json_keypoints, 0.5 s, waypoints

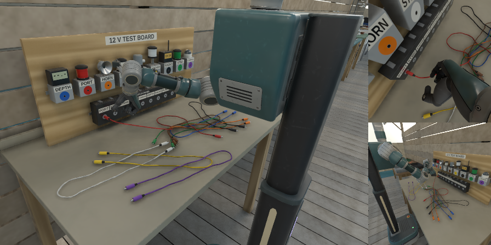R 591 28 122, 40 46 -79, 13 -88 -45, 14, tips 18 26 106, 17 68 107, 6 44 74, -10 41 66, -22 39 59. Base. Camera -170 574 557, 53 -71 -46, -78 -62 5
{"arm": {"points": [542.2, -27.8, 216.5, 588.5, 42.7, 129.5, 592.9, 12.4, 114.0], "thumb": [17.7, 26.3, 106.1], "index": [17.4, 67.5, 107.5], "middle": [6.1, 43.7, 74.1], "ring": [-10.0, 40.7, 66.4], "little": [-21.5, 39.2, 59.5]}, "base": [0.0, 0.0, 0.000]}

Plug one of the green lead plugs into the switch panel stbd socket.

{"arm": {"points": [515.8, -44.2, 231.3, 528.7, 30.8, 137.0, 547.9, 6.1, 125.8], "thumb": [17.7, 26.1, 106.2], "index": [17.2, 66.6, 107.3], "middle": [6.1, 43.7, 74.2], "ring": [-10.1, 40.8, 66.2], "little": [-21.1, 39.4, 59.0]}, "base": [-0.1, -0.3, 0.000]}
